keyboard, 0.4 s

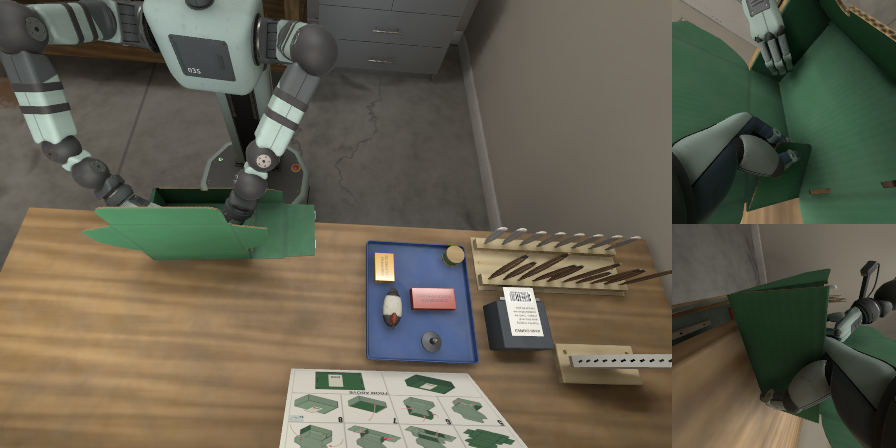R -397 840 333, 5 82 -56, 100 -3 4, 36, tips 13 14 104, 18 63 105, 3 64 105, -10 64 102. L -207 826 320, 12 98 -15, 88 -4 47, 0, tips 16 -33 103, 18 -43 106, 2 -38 103, -9 -36 99. Base. Camera 1687, 7 91 41, 100 -7 0

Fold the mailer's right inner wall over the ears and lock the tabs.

R> r14 w2 i4 q1 z4
